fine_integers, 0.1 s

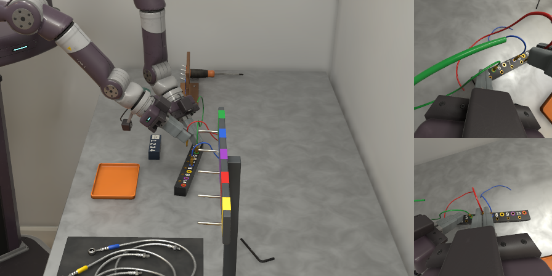R 549 307 103, 58 54 -61, 68 -74 0, 6. L 508 385 43, 72 4 -69, 5 -100 -1, 0. Camera 1763 -720 952, -65 59 -47, 67 75 2
54895,30698,10292,-23819,-9308,-11807,554,50831,38517,4323,-28634,-685,-12237,0

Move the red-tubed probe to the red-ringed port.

58499,27421,10005,-24903,-7805,-12226,0,50605,38273,3126,-28850,-735,-11873,0
